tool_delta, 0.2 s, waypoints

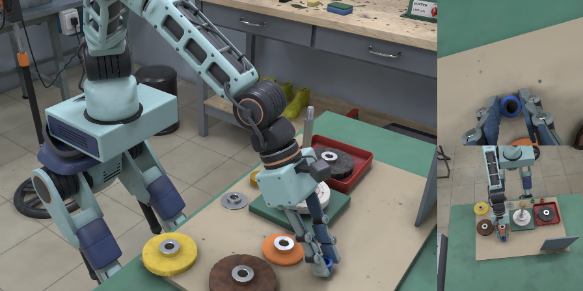R 174 584 588, 40 86 -31, -63 1 -78, 27. Base. Camera 630, 0 53 85, 100 0 0

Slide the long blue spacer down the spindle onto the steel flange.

R519485441500500500474 B500501500
